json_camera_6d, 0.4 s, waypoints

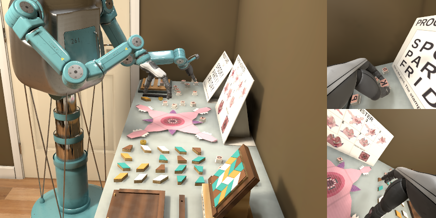R -26 -69 1576, -3 92 38, 87 21 -45, 96, tips 15 -12 123, 21 106 124, 4 106 125. L 177 -177 2181, 48 79 39, 14 38 -92, 9, tips 15 -30 124, 15 -63 125, 7 -44 64. Base. Camera 733, 3 -92 -38
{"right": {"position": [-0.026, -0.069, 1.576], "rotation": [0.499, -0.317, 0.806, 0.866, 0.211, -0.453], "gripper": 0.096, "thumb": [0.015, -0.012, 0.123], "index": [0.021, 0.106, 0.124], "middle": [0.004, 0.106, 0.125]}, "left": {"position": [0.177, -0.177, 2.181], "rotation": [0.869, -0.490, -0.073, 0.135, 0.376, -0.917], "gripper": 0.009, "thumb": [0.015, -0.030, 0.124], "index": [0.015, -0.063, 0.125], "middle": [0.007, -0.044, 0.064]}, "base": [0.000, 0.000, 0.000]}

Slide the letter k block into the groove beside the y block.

{"right": {"position": [-0.027, -0.069, 1.575], "rotation": [0.499, -0.317, 0.806, 0.866, 0.210, -0.454], "gripper": 0.096, "thumb": [0.015, -0.012, 0.123], "index": [0.021, 0.106, 0.124], "middle": [0.004, 0.106, 0.125]}, "left": {"position": [0.087, -0.178, 2.158], "rotation": [0.874, -0.465, -0.138, 0.054, 0.376, -0.925], "gripper": 0.000, "thumb": [0.016, -0.045, 0.119], "index": [0.017, -0.049, 0.120], "middle": [0.007, -0.045, 0.063]}, "base": [0.000, 0.000, 0.000]}
